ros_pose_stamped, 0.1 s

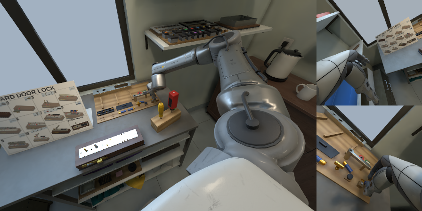R 661 -436 67, 3 -11 -99, 97 -25 6, 1, tips 17 37 122, 19 62 124, 6 47 80, -11 43 71. L 405 513 466, 0 0 -100, -100 0 0, 104, tips 9 10 133, 25 -112 135, 7 -113 135, -11 -113 131. Base. Head -39 46. Camera 117 -50 661, 54 -44 -72, -63 -78 0
right_pose: {position: {x: 0.6606, y: -0.4358, z: 0.0673}, orientation: {x: 0.790, y: 0.610, z: -0.021, w: 0.054}}
right_gripper: {position: 0.0014}
right_thumb: {thumb_x: 0.0174, thumb_y: 0.0371, thumb_z: 0.1223}
right_index: {index_x: 0.0187, index_y: 0.0625, index_z: 0.1240}
right_middle: {middle_x: 0.0065, middle_y: 0.0469, middle_z: 0.0802}
right_ring: {ring_x: -0.0106, ring_y: 0.0432, ring_z: 0.0710}
left_pose: {position: {x: 0.4049, y: 0.5128, z: 0.4664}, orientation: {x: 0.707, y: -0.707, z: 0.000, w: 0.001}}
left_gripper: {position: 0.1037}
left_thumb: {thumb_x: 0.0088, thumb_y: 0.0099, thumb_z: 0.1331}
left_index: {index_x: 0.0249, index_y: -0.1125, index_z: 0.1348}
left_middle: {middle_x: 0.0065, middle_y: -0.1126, middle_z: 0.1353}
left_ring: {ring_x: -0.0114, ring_y: -0.1133, ring_z: 0.1313}
base: {forward: 0.0000, left: 0.0000, turn_left: 0.000}
head: {pan: -0.678, tilt: 0.800}

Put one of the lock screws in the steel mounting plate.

right_pose: {position: {x: 0.6617, y: -0.4355, z: 0.0624}, orientation: {x: 0.791, y: 0.609, z: -0.020, w: 0.056}}
right_gripper: {position: 0.0000}
right_thumb: {thumb_x: 0.0175, thumb_y: 0.0393, thumb_z: 0.1221}
right_index: {index_x: 0.0182, index_y: 0.0620, index_z: 0.1242}
right_middle: {middle_x: 0.0071, middle_y: 0.0466, middle_z: 0.0808}
right_ring: {ring_x: -0.0106, ring_y: 0.0432, ring_z: 0.0707}
left_pose: {position: {x: 0.4049, y: 0.5129, z: 0.4664}, orientation: {x: 0.707, y: -0.707, z: 0.000, w: 0.002}}
base: {forward: 0.0000, left: -0.0001, turn_left: 0.000}
